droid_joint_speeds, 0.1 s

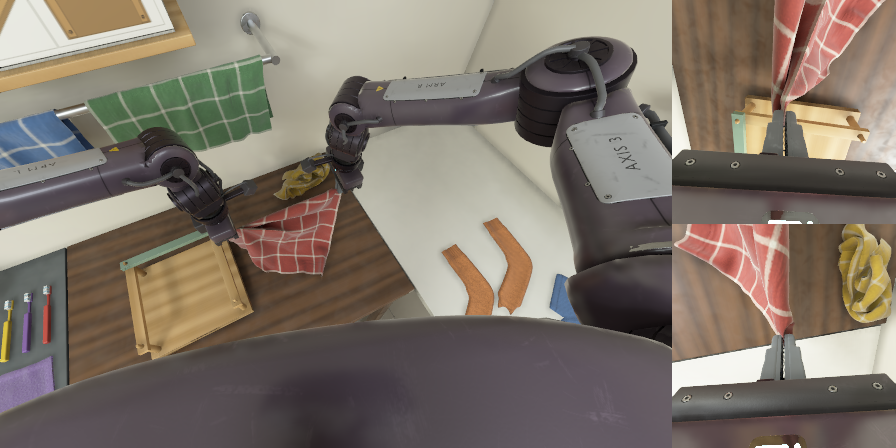R joints 91 19 -114 79 -60 -1 43, 565 -83 969, 15 4 -99, 94 29 16, 2. L joints 83 47 -103 105 -71 -17 76, 468 203 968, 14 4 -99, -93 -33 -15, 2. Torso joints 863. Base. Head -8 60. Camera 123 -8 1557, 49 -7 -87, -14 -99 0

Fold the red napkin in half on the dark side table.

[0.01, -0.08, 0.01, -0.16, 0.01, 0.06, -0.11, 0.97, 0.02, -0.03, 0.02, -0.09, -0.02, 0.02, -0.05, 0.97, -0.001, 0.000, 0.000, 0.00, 0.00, 0.00]
